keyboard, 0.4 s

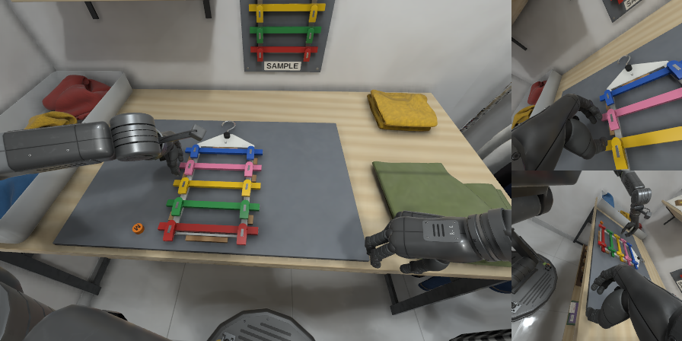R 234 426 128, 0 100 0, -93 0 37, 32, tips 15 23 125, 24 70 126, 6 71 126, -10 40 66, -21 39 60. L -220 456 394, 0 100 1, 23 1 -97, 32, tips 15 -23 124, 24 -71 126, 6 -71 126, -10 -41 66, -22 -39 59. Base. Head 18 47. Camera 531, -2 78 63, 100 2 0

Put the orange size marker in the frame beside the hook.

L> a21 s42 e19
